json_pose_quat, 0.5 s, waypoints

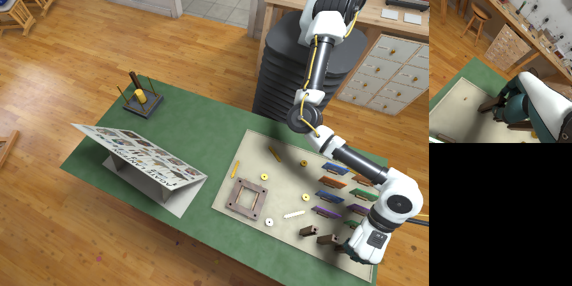R 424 -672 113, 0 0 -100, 20 -98 0, 7, tips 15 31 125, 15 62 126, 6 43 74, -10 40 66, -21 39 60. Base. Camera 120 -913 823, -30 36 -88, 81 59 -4
{"arm": {"position": [0.424, -0.672, 0.113], "rotation": [0.000, -0.995, -0.098, 0.001], "gripper": 0.007, "thumb": [0.015, 0.031, 0.125], "index": [0.015, 0.062, 0.126], "middle": [0.006, 0.043, 0.074], "ring": [-0.010, 0.040, 0.066], "little": [-0.021, 0.039, 0.060]}, "base": [0.000, 0.000, 0.000]}

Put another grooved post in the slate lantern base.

{"arm": {"position": [0.424, -0.672, 0.153], "rotation": [0.000, -0.996, -0.094, 0.001], "gripper": 0.000, "thumb": [0.017, 0.050, 0.119], "index": [0.018, 0.045, 0.120], "middle": [0.006, 0.044, 0.068], "ring": [-0.010, 0.040, 0.061], "little": [-0.020, 0.040, 0.054]}, "base": [0.000, 0.000, 0.001]}
